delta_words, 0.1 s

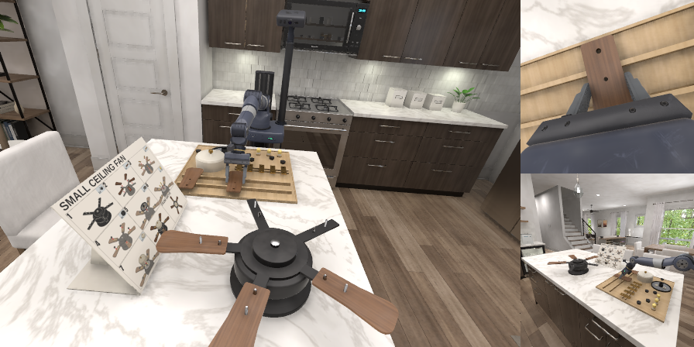R -68 580 995, -1 87 -50, -100 0 3, 62. Base. Camera 614, 3 47 88, 100 -7 0

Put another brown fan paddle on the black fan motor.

R up 12 close 11 B500500500
